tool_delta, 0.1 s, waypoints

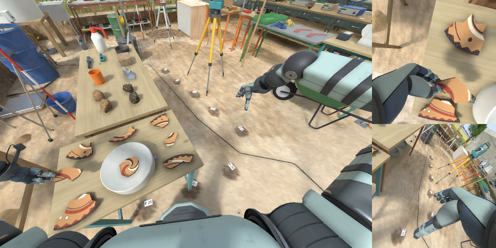R 267 399 446, -7 99 -8, -7 8 99, 81, tips 13 -10 103, 18 89 104, 3 90 105, -11 90 102. L -587 578 157, 83 56 4, 56 -83 1, 3, tips 13 -32 105, 20 -47 105, 5 -47 104, -8 -34 49. Base. Head -6 52. Camera 1492, 0 79 62, 100 0 0

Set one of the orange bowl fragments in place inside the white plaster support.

R501500500 L500499500500500500497t502482492i498508497m500506497r500499499 B499500500 E501499
